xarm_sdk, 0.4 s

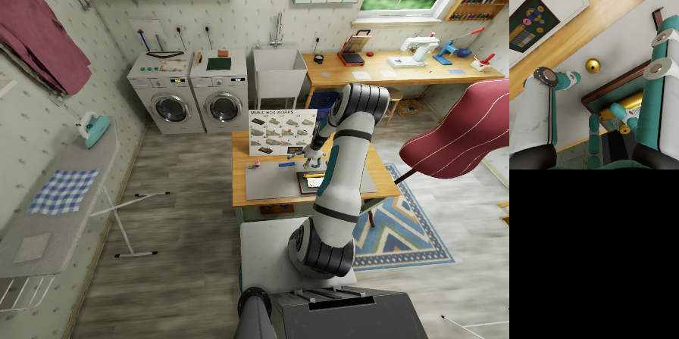R 562 -187 94, 0 0 -100, -100 -3 0, 60, tips 0 -46 146, 112 -36 130, 21 29 137, -19 26 135, -112 -37 129. Base. Camera 4 194 941, 53 -5 -84, -9 -100 1
arm.set_servo_cartesian([562.4, -186.6, 94.2, -179.8, -0.2, -88.5])
arm.set_gripper_position(323)
arm.move_thumb(0.0, -46.3, 146.4)
arm.move_index(112.4, -36.4, 129.6)
arm.move_middle(20.5, 28.7, 137.2)
arm.move_ring(-19.1, 26.5, 134.6)
arm.move_little(-112.4, -36.8, 129.0)
base.move(0.0, 0.0, 0.0)

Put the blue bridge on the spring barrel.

arm.set_servo_cartesian([581.8, -142.8, 86.7, -180.1, 0.1, -87.4])
arm.set_gripper_position(210)
arm.move_thumb(0.0, -28.4, 132.8)
arm.move_index(112.9, -36.2, 129.1)
arm.move_middle(15.5, 21.4, 132.9)
arm.move_ring(-15.3, 20.9, 132.1)
arm.move_little(-112.6, -37.0, 128.7)
base.move(0.0, 0.2, 0.0)
